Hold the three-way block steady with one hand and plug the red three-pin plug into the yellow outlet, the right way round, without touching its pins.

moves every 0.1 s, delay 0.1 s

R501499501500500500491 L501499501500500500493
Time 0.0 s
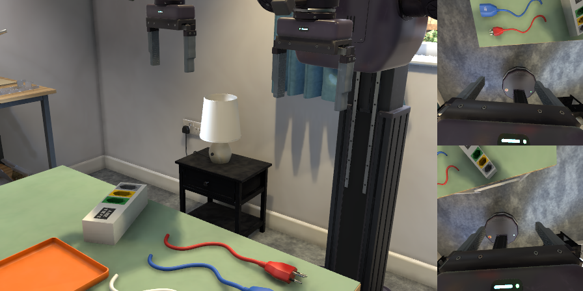C519 R478540490500600500432500574110e484454564 L539543425500600500432500574110e612456424

R503502496496501501500 L499505497500504500500
R507506487490502501481 L497513492499511499485
R510509480486502502500 L495519488499515498500
R511510477484502502471e486521511 L494520486499517498478
R512510477483503502500e486524511 L494521485499518499500
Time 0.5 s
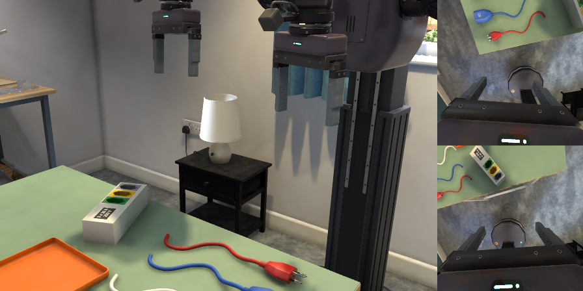C519 R481543483497599485434510574110e482457567 L537549420502600499446502584094e609458424

R512509477483503502461e490519510 L494521485499518499491
R513508477483502502500e492516507 L495520486499518498500e483513497
R513508477483502502478e492516505 L495520486500518498493e484518494
R512508477483502501500e493516504 L495522486500518499500e483517496
R512508477482502501490e492520503 L494522485499518498492e483515498
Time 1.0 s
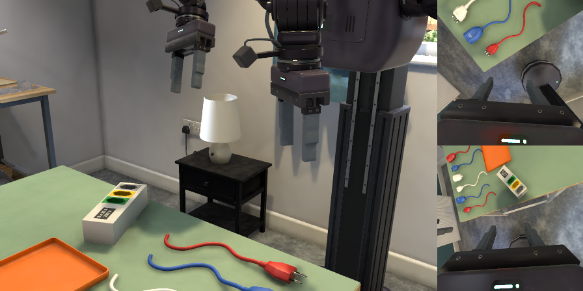C519 R487548470492589455437531571061e476468572 L533561412505600498478503598072e601464423

R513509478482503501500e491523501 L494521485499518498500e482517498
R512508479483503501494 L494520486500517498495e483519498
R512507478483502501500 L495521486500517498500e484521498
R513507478483501501496 L495521485500518498497e484521499
R513508478482501501500e493529495 L494521485500518498500e482519502
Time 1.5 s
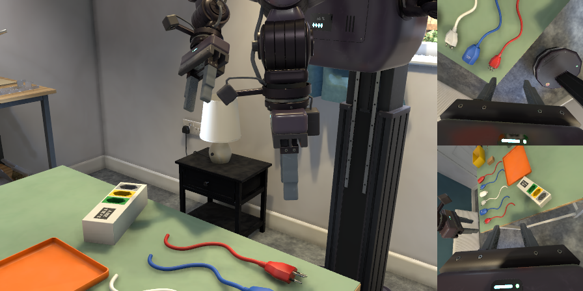C519 R494553456488567427440553559041e472480572 L529575402508600495516503599056e591475421

R513508478482501501497 L494521486500518498500e481518504
R512507479483501500500 L494521486500518498500e481521504
R512507479483501500500 L494520485500518498496e482523504
R512507480483501501500 L495519486500517498500e482523505
R511506483485501501500 L496518488500515498500e483523506
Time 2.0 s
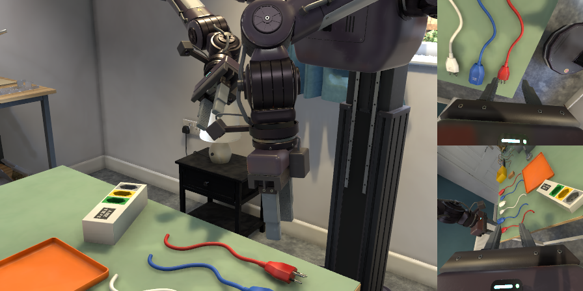C519 R499557445485543411441568543038e470493567 L525585395510599493546501589052e584483423

R507504489489501501500 L497512492500510499500e486518506
R504502496495500501497 L499504498500504500500
R502499500499500501497 L501499501500501500500
R501499502500500500497
R501499501500500500497
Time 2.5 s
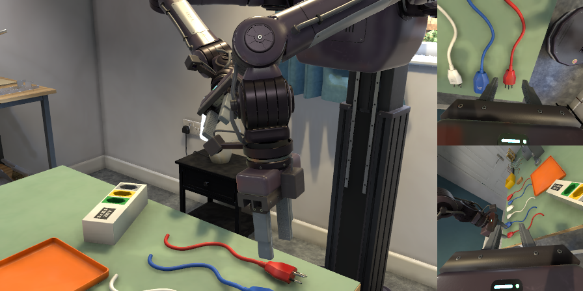C519 R501558441483532407440572535038e470500561 L524590392511599492557500582052e580490424

hold
hold
hold
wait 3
R502499501 L502499502
R502499502 L503499502
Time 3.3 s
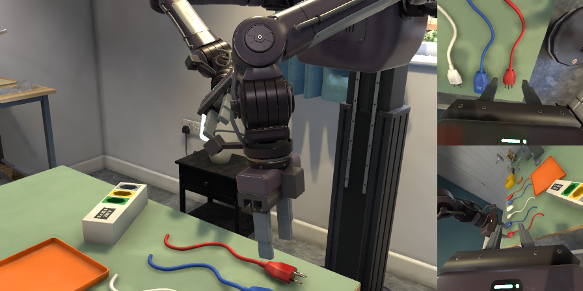C519 R501558441484532407440572535035e470500561 L524590392511599492557500582052e579490424

hold
hold
L501501501
L501511500
L501521499e493523502
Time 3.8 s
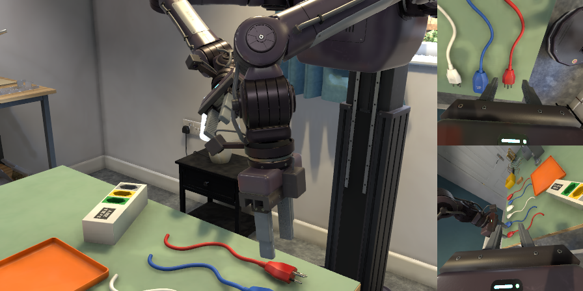C519 R502558441484532407440572535035e470500561 L524590392511599492557500582052e580490424

L502523499
L502520499
L501510500
hold
hold
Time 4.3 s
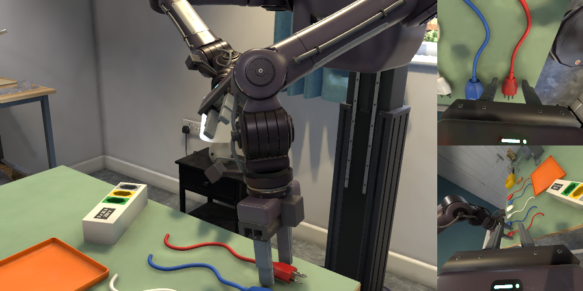C519 R502558441484532407440572535035e470500561 L524600391512599493557500582052e578498424

L501499501499500500460
L501499501499500500460
L501499501500500500460
hold
hold
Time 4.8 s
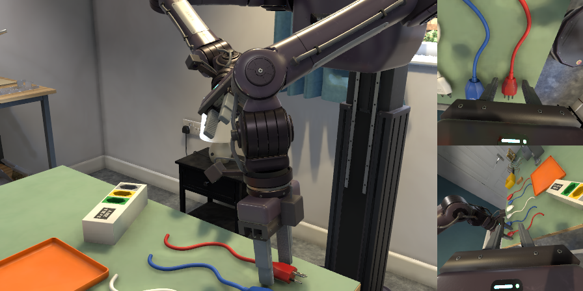C519 R502558441484532407440572535035e470500561 L524600391512599492557500582051e578498424

L502499501500500500463
hold
hold
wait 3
L501480501
L500462502500499501500
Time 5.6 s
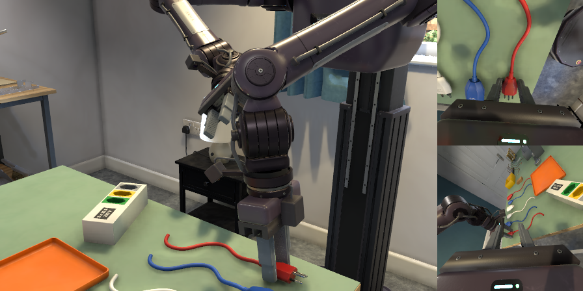C519 R502558441484532407440572535035e470500561 L525599391512599492557500582034e578498424

L497456505502495503500
L494460508505490505500
L491472510507487506500
L489485510507485507500
L488492510507485508500
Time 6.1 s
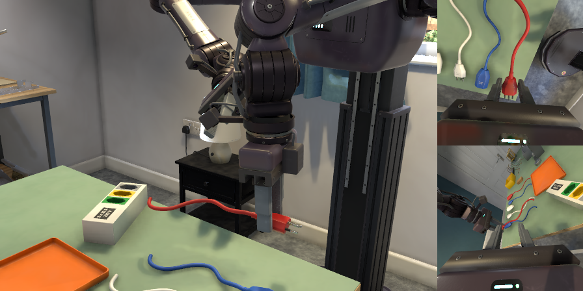C519 R502558441484532407440572535035e470500561 L521580394504600500543498590034e584488422

L488494510507485508500
L488494510507485507500
L489494511507485507500
L489494511508486506500
L489494510510486506500
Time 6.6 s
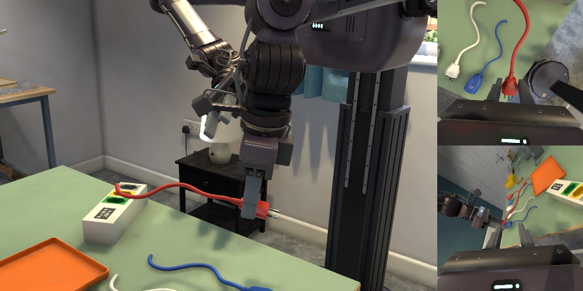C519 R502558441484532407440572535035e470500561 L513577399488599513516489598034e589491419

L488494510510486505500
L488493510510486505500
L488493511510485505500
R501500500 L488493511510485505500e504508498
R500501494 L489493510511486504500e501507499
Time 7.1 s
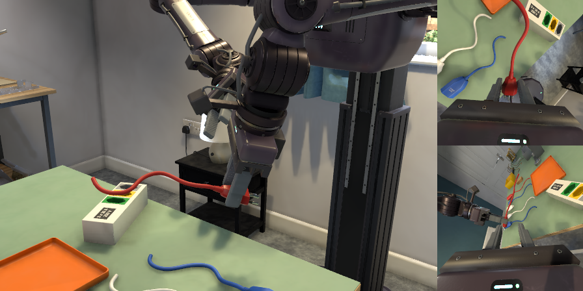C519 R502558441484532407440572535035e470500561 L506574405474593526490470595034e592495417

R499504488 L489493510512487504500e500508499
R498506483 L488494510512488503500
R497506481 L488493510512488503500
R497506481 L488493511513487503500
R498505482 L489492510513487503500
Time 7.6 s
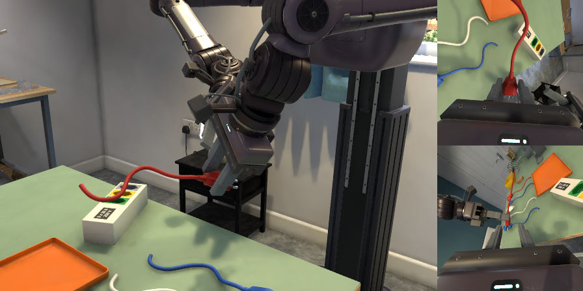C519 R500561432483532407440572535035e471502555 L499570410461583539470449580034e594499416

R499504485 L490493509512489502500
R498503489 L491494509510491502500
R499502495 L495495506506494502500
R500500500 L499498503
hold
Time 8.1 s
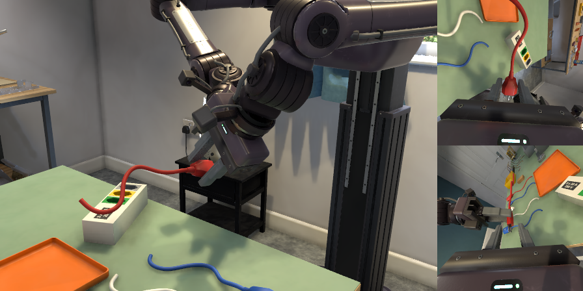C519 R499564425483532407440572535035e473505549 L494568413451575545460435564034e596505415

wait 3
L501499502
hold
L501499502
hold
hold
R498504489500500499500e504502487
R496508478500501498500e507506480
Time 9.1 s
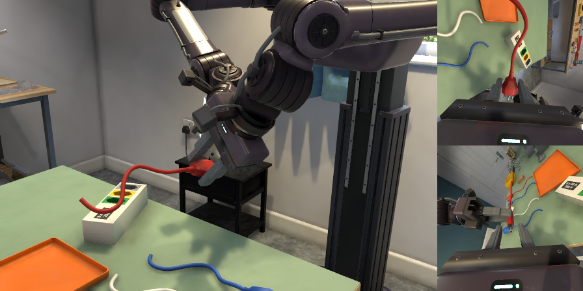C519 R499563426484532407440572535035e473505549 L494568413451575545460435564034e596505415

R497508476e508508480
R497506482
R498502491
hold
hold
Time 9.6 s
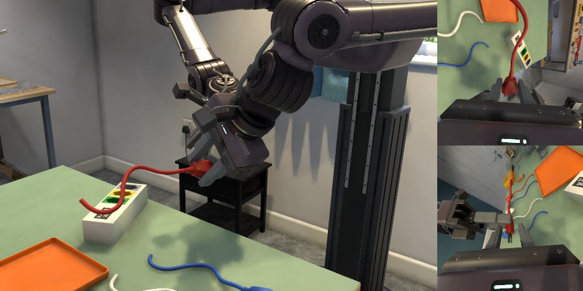C519 R497567415483533407442573536035e476507541 L494568413451575545460435564034e597505415

R500498502500500500465
hold
hold
hold
hold
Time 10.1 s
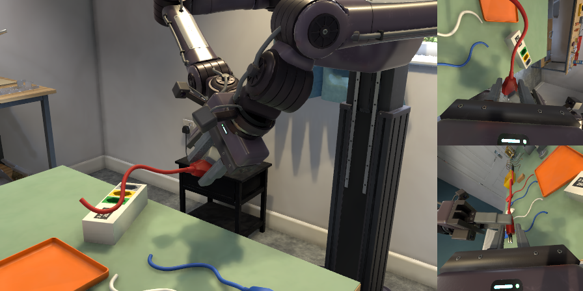C519 R497567415483533407442573536018e476507541 L494568413451575545460435564034e597505415

hold
hold
hold
L500499502500500500514
hold
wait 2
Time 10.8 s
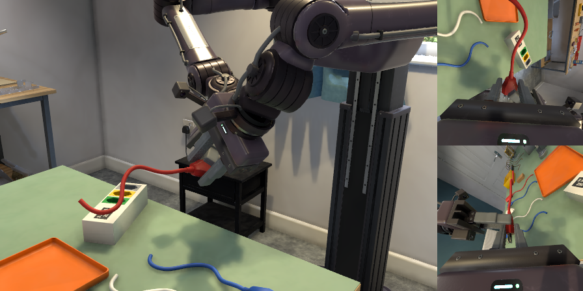C519 R497567415483533407442573536017e476507541 L494568413451575545460435564034e596505415

hold
hold
L506492497
L515479489500500501500
R501499501499498499500 L518475486502501505500
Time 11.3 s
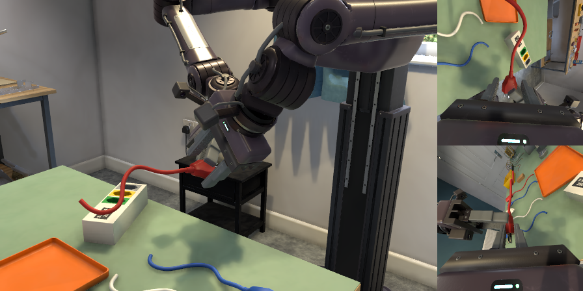C519 R497567415483533407442573536017e476507541 L496565411451574545460435564048e597505415

R502499500496493498500 L515484488506503511500
R502499499494488496500 L509495492508504515496
R501498499494487495500e499504504 L504500495508504516500
R501498500493487495500 L502501497508504516494
R502498501493486496500 L503502498508504516500
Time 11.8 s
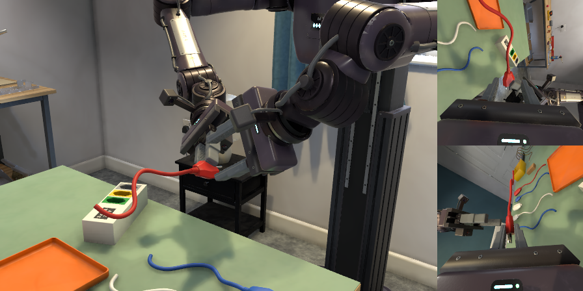C519 R498567414502525403442579520017e475509543 L501560405438555556481420557048e605507413

R502498501493486496500 L504502498508504516500
R502497501493486495500 L504502499508504517500
R502497501494487495500e504518499 L503503501508504516497e488512505
R502497501494487496500 L502503502508504516500
R501498502493487496500 L502503502508504516500
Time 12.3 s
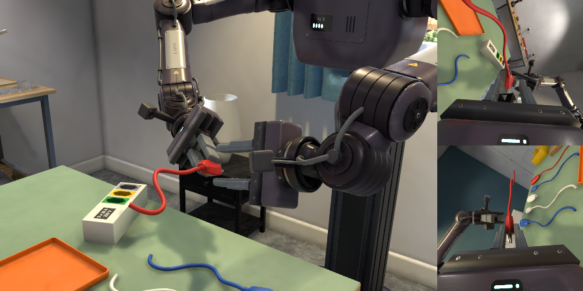C519 R499566414528512405447585495017e476515544 L503562403431525568511411544039e603514415

R502498502493486495500 L503503502508503516500
R502498502494487495500 L503503502508503515497
R502497502494488496500 L503503501508503514500
R501497502496491497500 L503501503505503510500
R501499502498496499500 L503500504
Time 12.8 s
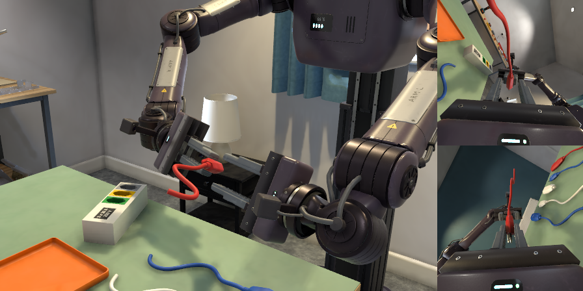C519 R499566414551498414458587473017e480524540 L504564403433495574539412529036e592524421

hold
L502497504
hold
hold
hold
L501498504500500501500
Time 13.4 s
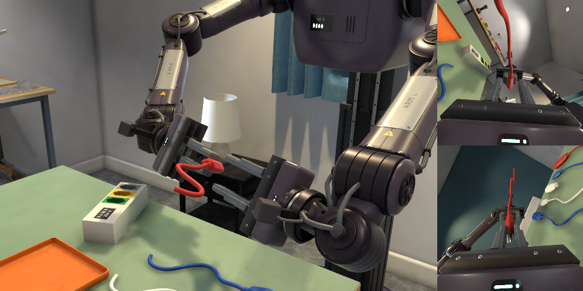C519 R499566414553497415459587472017e482526539 L504564403434493574540413528036e590525423

R500498502 L502497505
hold
hold
L502497503
hold
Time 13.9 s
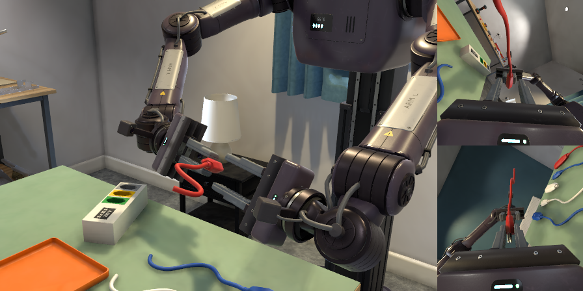C519 R499565414553497415459587472017e481526539 L504564403434493575541413528036e591525423

L500498504
L494497511
L487496519500500501500
L485496520
L488497517
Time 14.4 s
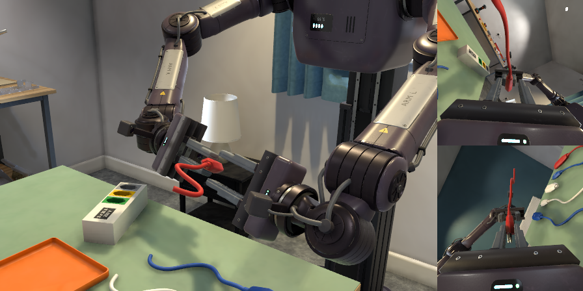C519 R499565414553497415459587472017e481526539 L501563407434492575542413528036e591525422

L494497511
hold
hold
L501499503500500500464
hold
